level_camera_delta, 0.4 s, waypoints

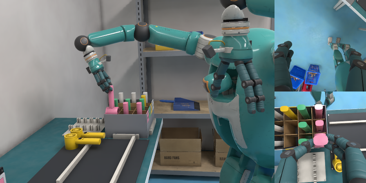R -142 275 1281, 46 88 -11, -18 -3 -98, 22, tips 0 -20 145, 12 21 147, -12 17 146. L 217 181 655, 0 100 0, -34 0 94, 126, tips 0 75 145, 12 -74 147, -12 -74 147. Base. Camera 497, -1 23 97, 100 5 0

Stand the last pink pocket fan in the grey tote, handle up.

R499551500500500499485t500513496i500486495m500493498 L500500500 B500500500
